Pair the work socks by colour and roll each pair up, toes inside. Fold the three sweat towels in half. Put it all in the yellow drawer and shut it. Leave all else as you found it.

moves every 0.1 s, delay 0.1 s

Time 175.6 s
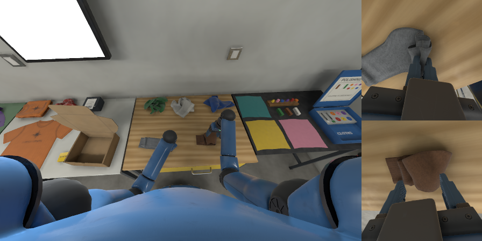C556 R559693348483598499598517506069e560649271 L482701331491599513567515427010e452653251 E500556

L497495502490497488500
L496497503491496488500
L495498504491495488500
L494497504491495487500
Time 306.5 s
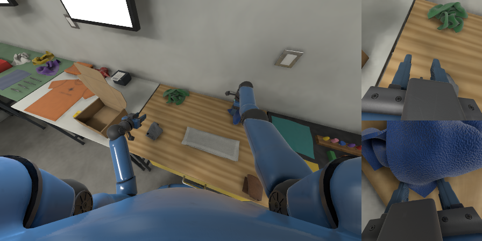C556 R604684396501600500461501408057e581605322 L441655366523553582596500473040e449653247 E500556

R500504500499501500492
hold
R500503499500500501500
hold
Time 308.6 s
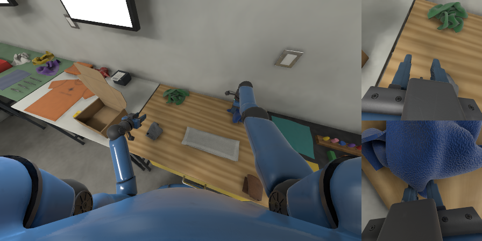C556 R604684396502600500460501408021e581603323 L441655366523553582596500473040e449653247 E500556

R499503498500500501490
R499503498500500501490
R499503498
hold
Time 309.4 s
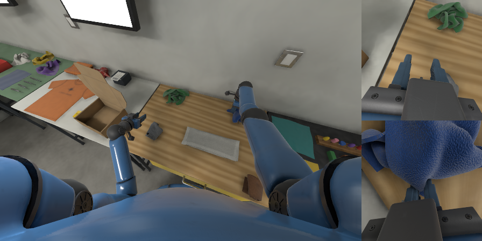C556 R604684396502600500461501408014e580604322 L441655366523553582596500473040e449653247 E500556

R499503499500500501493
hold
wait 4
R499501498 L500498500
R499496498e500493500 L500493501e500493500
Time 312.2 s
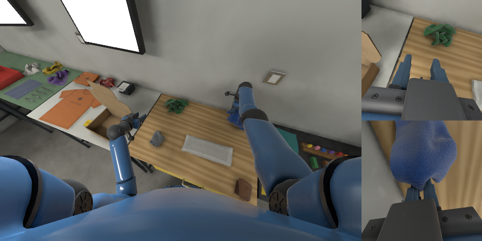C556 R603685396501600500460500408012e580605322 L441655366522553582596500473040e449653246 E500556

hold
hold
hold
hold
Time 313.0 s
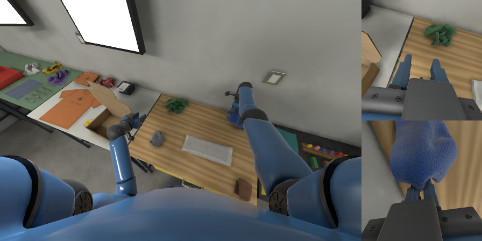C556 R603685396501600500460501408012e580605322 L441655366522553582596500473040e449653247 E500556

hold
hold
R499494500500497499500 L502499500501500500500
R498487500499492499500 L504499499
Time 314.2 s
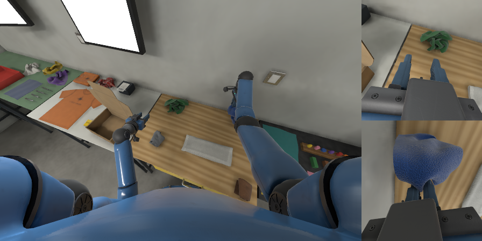C556 R599665396507600501503501400011e575613318 L447653365521546586597501476040e450653240 E500556

R491474500500483496500 L507498499504500499500
R490474500501484495500 L506497499503500499500
R490474500503485494500 L506498499503499499500
R490474500504485494500 L506498499503499499500
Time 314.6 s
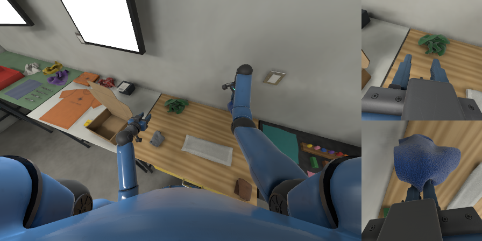C556 R595654396513599505527501404011e572615317 L450652365521541589597501476040e450653237 E500556

R490474500504486493500 L506498498503499500500
R490474500505486492500 L506498498503499500500
R488474500505486492500 L506498499503500499500
R487473500505486493500 L505498499502500499500
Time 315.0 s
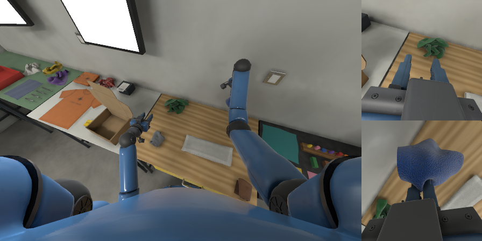C556 R590642396521596516548503413010e567619315 L453652364520536591598502478040e450653234 E500556

R485474499505485493500 L505498499502499499500
R485474499505485493500 L505498499503499500500
R484474500505486493500 L506498499503500500500
R483475499505486493500 L506498499503500499500
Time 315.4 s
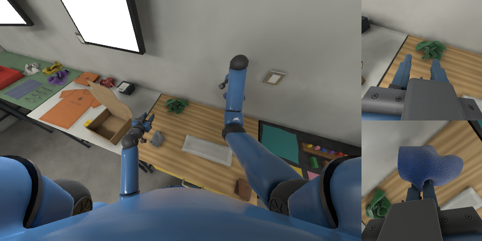C556 R584630396527592529567504426010e563622314 L455651364519533593598501479040e450652232 E500556

R481477499505486492500 L506498499503499499500
R480477499506486492500 L506498499503499499500
R477477500508487493500 L506498499503499499500
R474477500510488495500 L507497499503499500497
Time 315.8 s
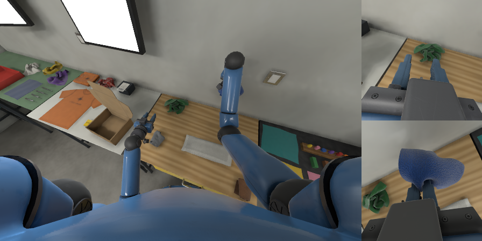C556 R576620396529586542582500442010e558623312 L458650364519528594598501480040e449652231 E500556

R470477500511489495495 L508497498503499500500
R466476501512489495500 L508497498503500499500
R461475501512489495500 L508498498504500499500
R458476501512489495500 L509498499504499499500
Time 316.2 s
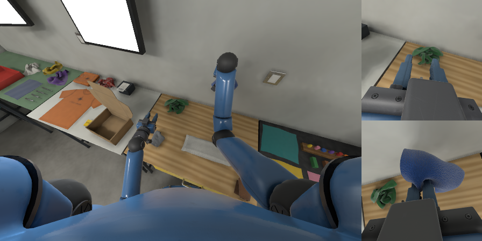C556 R562609396527575560591502458010e551626309 L461649363518524595598501481037e448652229 E500556

R456478501513489496500 L508497499504499499500
R455480500513489496500 L508496498504499499500
R456484500513489495500 L507497498503499499500
R456487500513490496500 L507498499503499499500
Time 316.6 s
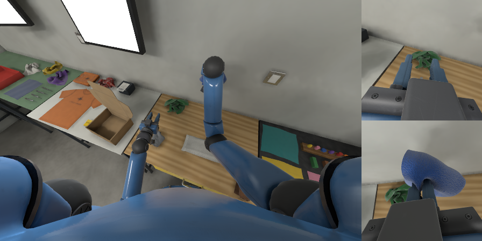C556 R541599396520558579597501475009e540630304 L465648362517517597599501483037e447651227 E500556

R457491499510491497500 L506498499503500500500
R459494498508493498500 L504499499502500500500
R459496498506494499500 L503499499
R459498498504495499500 L503499499501500499500
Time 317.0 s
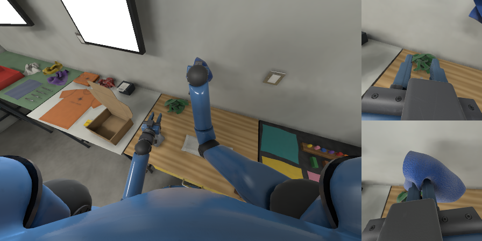C556 R524595396513546588599500486009e535632300 L467647362516514598599501484037e446651227 E500556

R460498498504496500500 L503499499502500500500
R460498498504496500500 L503499500
R460498498504495500500 L503498500501499500500
R459498498504495500500
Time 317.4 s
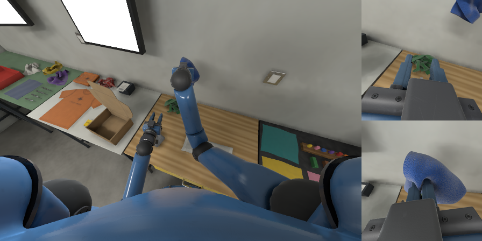C556 R506595395507541591600499492009e527631297 L469647362516512598599501484037e445651226 E500556

R459498498504496500500 L502499499501500499500
R459498497504496500500 L502499499
R459498497504495500500 L501500499501500500500
R461498497503495500500 L501499500
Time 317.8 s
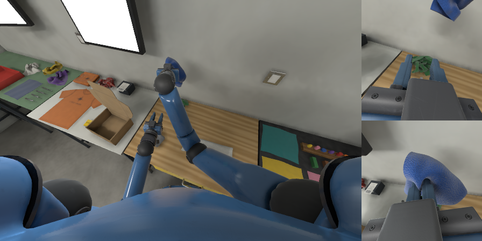C556 R488594395502535594600499498008e520630294 L470647362515510598599500485037e445651226 E500556

R469499498503497500500 L501499500501500500500
R479500499502498500500
R490500499501498500500
hold
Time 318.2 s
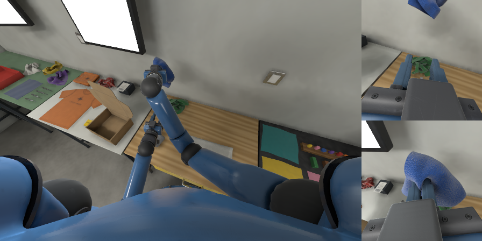C556 R474594394498531595600499503008e515628293 L470646362515509598599501485037e445651226 E500556

R501499500
hold
hold
hold
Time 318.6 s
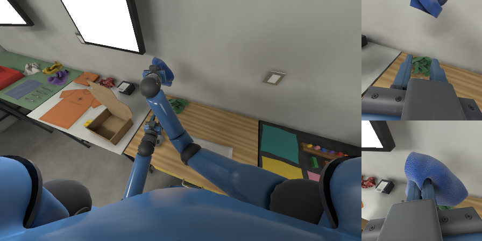C556 R473594394497531595600499504008e515628293 L470646362515509598599501485037e445651226 E500556

hold
hold
hold
hold
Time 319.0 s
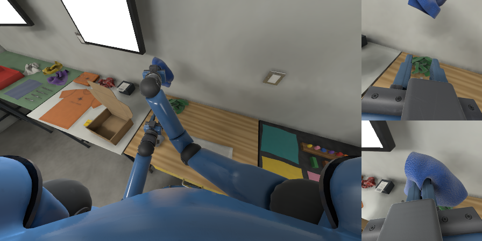C556 R473594394497531595600499504008e515627293 L470646362515509598599500485037e445651226 E500556

hold
hold
hold
hold
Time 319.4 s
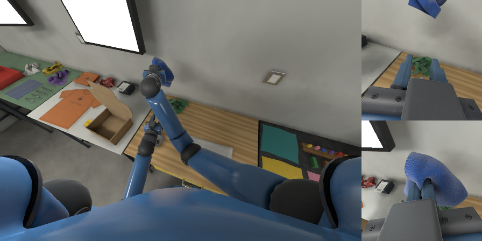C556 R473594394497531595600499504008e515627293 L470646362515509598599501485037e445651226 E500556

hold
hold
hold
R500504500 L500500500500500500503
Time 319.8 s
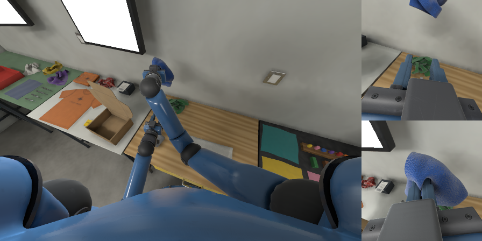C556 R473594394497531595600499504008e515627293 L470646362515509598599501485037e445651226 E500556

R500508500 L500500500500500500508
R500513499
R500517499 L500501499500500500514
R500518500
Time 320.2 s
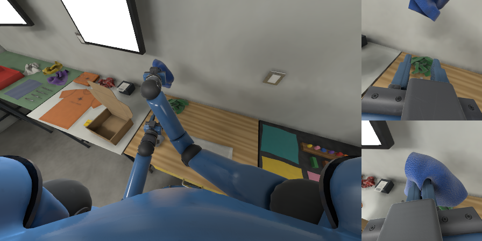C556 R473598394497531595600499504008e517630291 L470647362515509598599500485050e445651226 E500556

R500517500 L500501500500500500505
R500518500
R500518500 L500500500
R500514499
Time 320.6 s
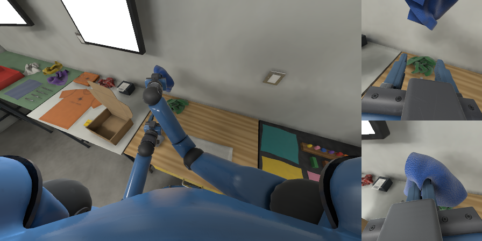C556 R473605394497531595600499504008e518632289 L470647362515509598599500485056e445651226 E500556

R500509499
hold
R500501500 L500500500500500500503
hold
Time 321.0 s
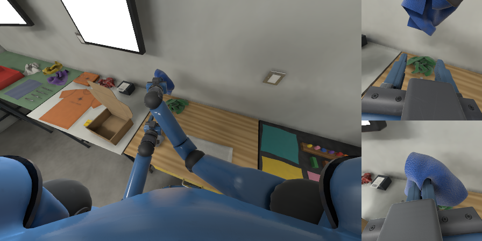C556 R473610394497531595600499504008e520634287 L470647362515509598599500485056e445651226 E500556

hold
hold
hold
hold
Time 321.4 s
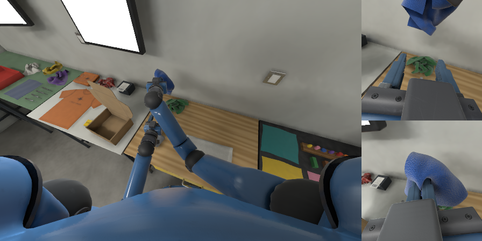C556 R473610394497531595600499504008e520634287 L470647362515509598599500485059e445651226 E500556

hold
hold
hold
R502500500500497500500
R503500500500493500500 L500500499500500500497
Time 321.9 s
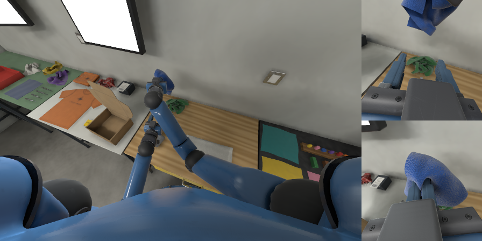C556 R473610394496531595600499504008e520634287 L470647362515509598599500485059e445651226 E500556

R504499500501489500500
R506498500501487500500 L501499500499500500500
R506499499500486500500
R506499499500486500500 L500499500499500500500
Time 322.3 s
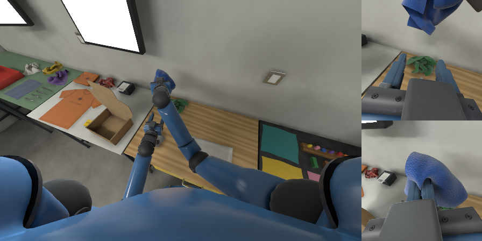C556 R475610394483531594598499518008e525637287 L470647362515510598599500485059e445651226 E500556

R506499500500487500500 L499499500
R506499500500487500500 L499499500499500501500
R506499499500486500500
R506499498500486500500 L500499500499500500497
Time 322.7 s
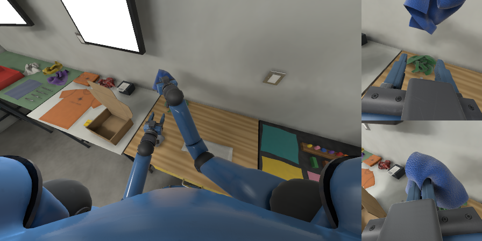C556 R478610394465531588593499538008e531639287 L470647362515511598599501484056e445651226 E500556

R506499498500486500500 L500498500
R506499499500486500500 L500498500499500500500
R506499499500486500500
R506499498500486500500 L500500500499501500500
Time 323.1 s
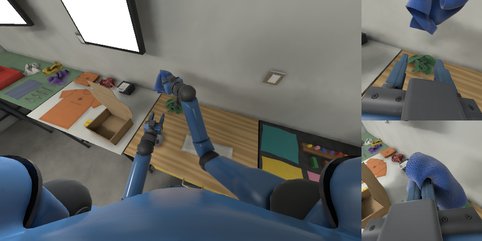C556 R481609393445531577581499558008e538639290 L470646362515513598599500484053e445651227 E500556

R506499498500486500500
R506499498499486500500 L500499499499500500497
R507499497499486500500 L500499499
R507499497500486500500 L500499500499500500500
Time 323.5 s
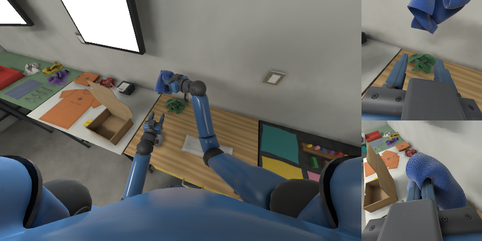C556 R483609393432532566569499572008e542638293 L470646362516514598599500484053e445651227 E500556

R507499498500486500500 L500499500499500501500
R507499498500486500500 L500499500499500501496
R507499497500486500500 L500499500499500500500
R508499497500486500500
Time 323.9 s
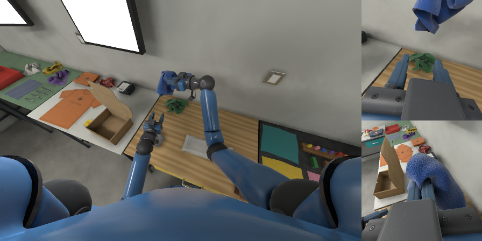C556 R486609392419532550552499585008e546636298 L470646362516516597599501484049e445651227 E500556

R508499497500486500500 L499499500499501500500
R508499497499487500500
R506499498500490500500 L500499500499500500500
R504499498500493500500
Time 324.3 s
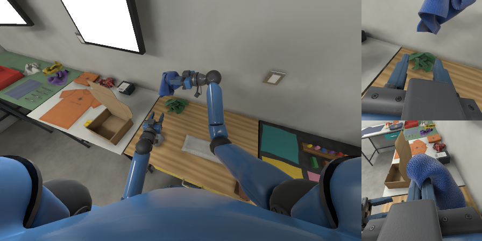C556 R490608390411532532534500594008e550631304 L469646362517517597599500483049e446652228 E500556

R502499499500496500500
hold
hold
hold
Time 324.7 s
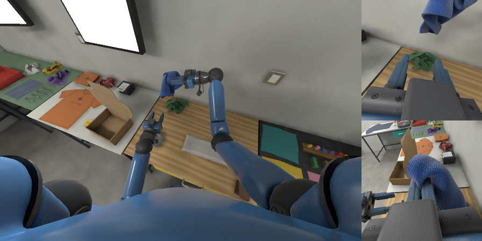C556 R491608390409532526527499596008e551630306 L469646362517518597599500483049e446652228 E500556

hold
hold
hold
hold
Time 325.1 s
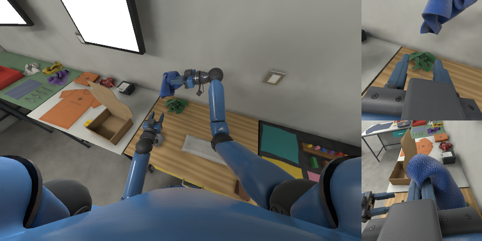C556 R491608390409532526527499596008e551630306 L469646362517518597599500483049e446652228 E500556

hold
hold
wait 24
L499498504500502500497
L498496510499505500493
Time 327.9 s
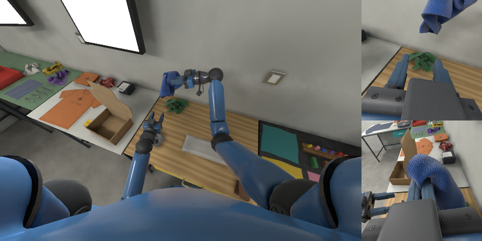C556 R491608390409532526527499596008e551630306 L469646362517518597598500483049e446652228 E500556

L497493517499508501500
L497491521499511501490
R500500500 L497490522499512500500
L497490522499512500496
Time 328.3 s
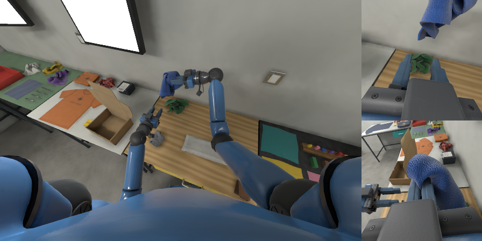C556 R491608390409532526527499596008e551630306 L468643370530519593595501469039e448653236 E500556

L497490522499512500500
L497490520499512500500
L498492516499509501500
L498495511499506501500
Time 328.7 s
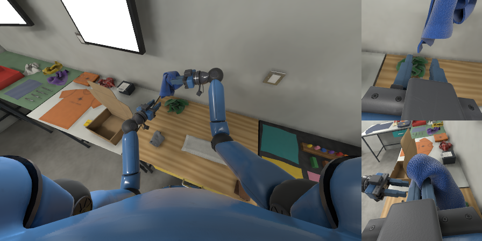C556 R491608390409532526527499596008e551630306 L467638379546521586588500453036e448653252 E500556

L499498505
hold
hold
L500499499
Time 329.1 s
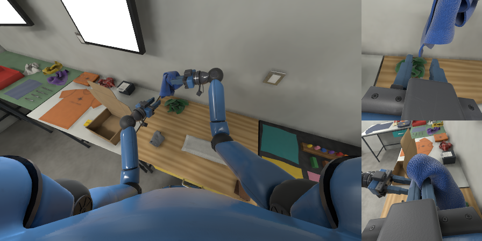C556 R491608390409532526527499596008e551630306 L467638382549522584586500450036e447653257 E500556

L500500500500501500496
L501501505500502500500
L502502510500504500491
L505503515499507500500
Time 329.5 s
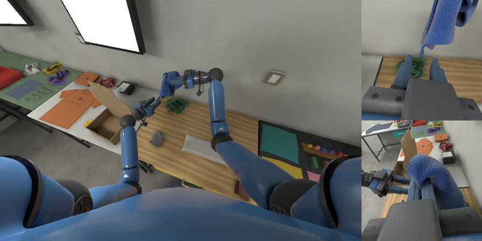C556 R491608390409532526527499596008e551630306 L467638383551522583585500448036e447652259 E500556

L506504518499508500487
L506504518500508501500
L507504516500506501500
L508504514499503500500
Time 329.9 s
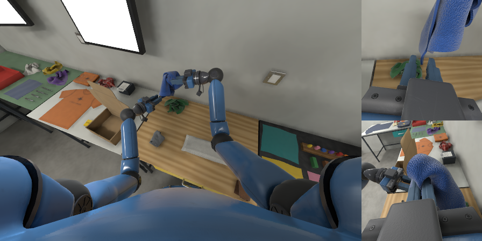C556 R491608390409532526527499596008e551630306 L470640391560522577579501438023e445650269 E500556

L509503513
L510503512
L510503510
L508503507
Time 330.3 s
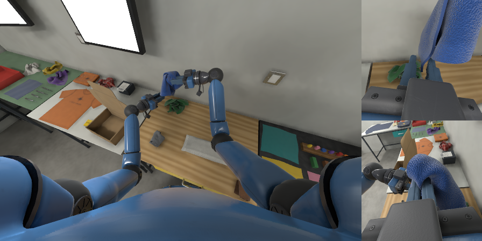C556 R491608390409532526527499596008e551630306 L474642397562523575577500437023e446648275 E500556

L506501504
hold
hold
hold
hold
